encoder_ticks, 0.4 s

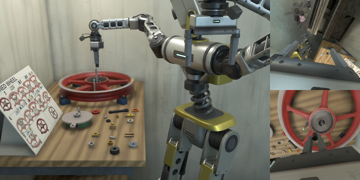R joints 55 119 -63 84 -73 87 3, 183 -657 221, 0 1 -100, -57 -82 -1, 18. L joints 161 60 -126 95 -55 115 -86, 340 350 433, 0 0 -100, 89 -46 0, 110. Torso joints 463. Base. Camera 939 884 616, -52 -79 -32, -83 56 -1
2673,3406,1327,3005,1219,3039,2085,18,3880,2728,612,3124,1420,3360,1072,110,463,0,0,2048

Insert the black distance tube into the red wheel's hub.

2661,3369,1308,2879,1214,3036,1989,0,3881,2728,612,3125,1420,3360,1072,110,463,0,0,2048
